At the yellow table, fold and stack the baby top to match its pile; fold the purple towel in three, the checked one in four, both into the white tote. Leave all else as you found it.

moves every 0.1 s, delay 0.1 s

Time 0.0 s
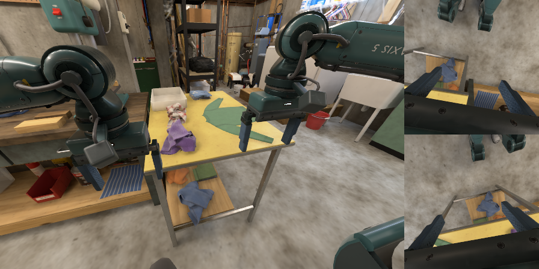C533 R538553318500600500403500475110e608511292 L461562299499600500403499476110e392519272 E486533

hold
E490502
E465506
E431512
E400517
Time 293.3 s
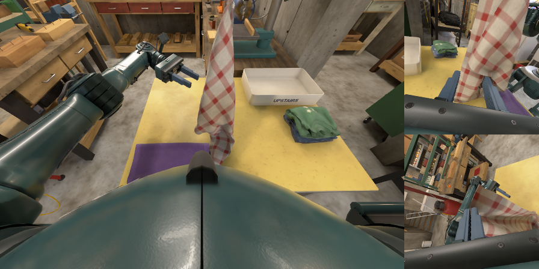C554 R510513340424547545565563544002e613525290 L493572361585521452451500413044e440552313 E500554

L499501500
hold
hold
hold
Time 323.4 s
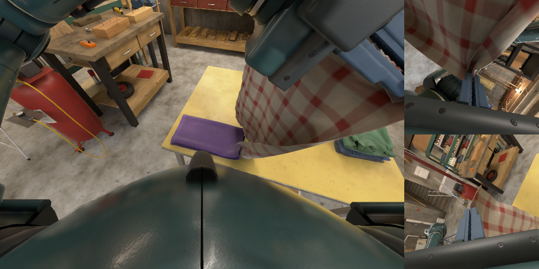C554 R531496342424537553562566543002e620526281 L544517275586544474546411502003e428517310 E500554

hold
hold
hold
hold
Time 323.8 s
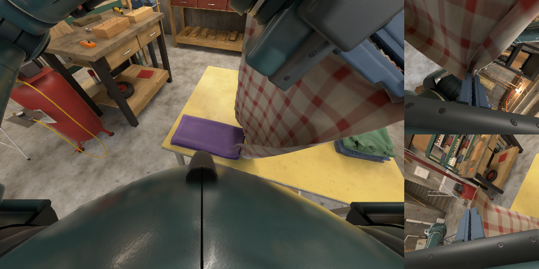C554 R531496342424537553562566543002e620526281 L544517275586544474546411502003e428517310 E500554

hold
hold
hold
hold
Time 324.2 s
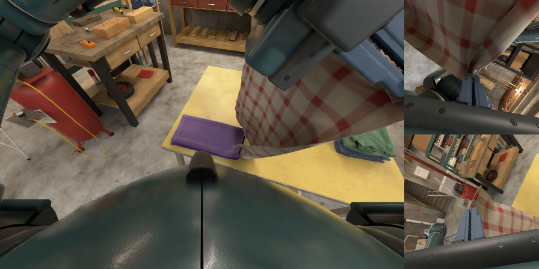C554 R531496342424537553562566543002e620526281 L544517275586544474546411502003e428517310 E500554

hold
hold
hold
hold
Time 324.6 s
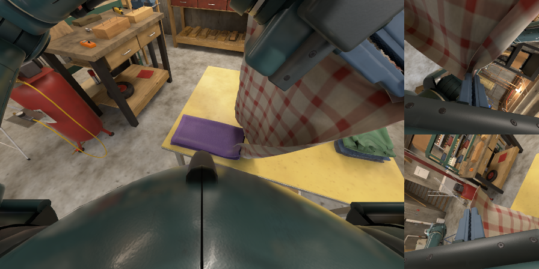C554 R531496342424537553562566543002e620526281 L544517275586544474546411502003e428517310 E500554

hold
hold
hold
hold
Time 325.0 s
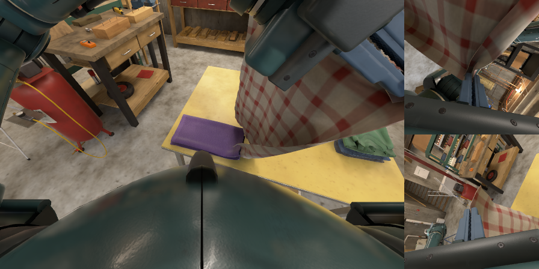C554 R531496342424537553562566543002e620526281 L544517275586544474546411502003e428517310 E500554

hold
hold
hold
R500500501 L499500500
R499500502 L499500501 B499500500
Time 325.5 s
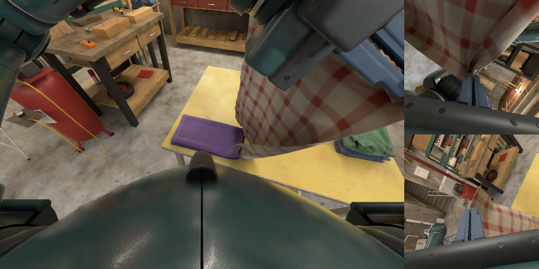C554 R531496342424537553562566543002e620526281 L544517275586544474546411502003e428517310 E500554

R498500503 L499500503 B497499499
R498500504 L499500504 B496499499
R498499505500500500500 L499500505 B495498498
R497500507 L497500506 B494498498
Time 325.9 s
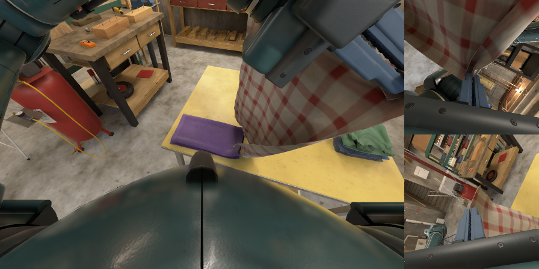C554 R531496343424537553562566543002e619526282 L543517277586544474546411502003e427518310 E500554

R496500508 L497501508 B493498498
R495500509500499500500 L497500508500499500500 B492498498
R495500510 L496500510 B490498498
R495500511 L496500511 B489497497
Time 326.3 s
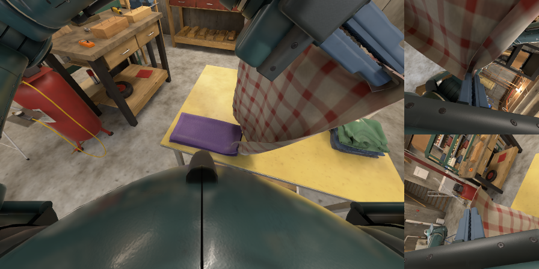C554 R529496347423538552562565544002e617525285 L542517280586544475546411503003e425520310 E500554

R494500512 L496500511 B489497497
R494500513 L496500513500499500500 B489497496
R493500514500499500500 L495500514 B488496496
R492500514 L494500514 B486496496
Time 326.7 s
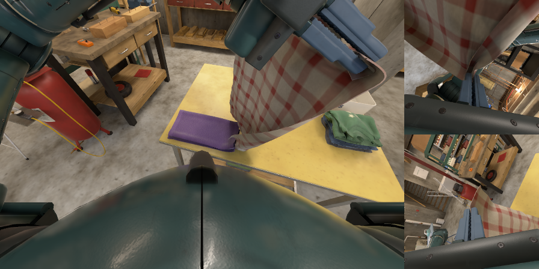C554 R527496351423538552562566544002e614525288 L540517285586544475546411503003e423522311 E500554

R493500514 L495501514500499500500 B485496496
R492500515501499500500 L494501515 B485496496
R491500517 L493500517500499500500 B485496496
R492500518 L493500518 B485496496
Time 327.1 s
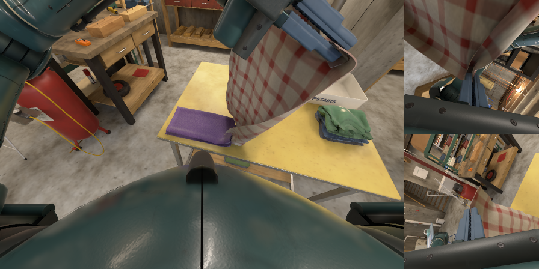C554 R523496358423538551561565545002e610524293 L538517292587544477546411503003e421525311 E500554

R492500517 L493500516500499500500 B484496496
R491500516500499500500 L494501516 B484495496
R491500516 L494500516500499500500 B484495495
R492500518 L493500518 B484495495
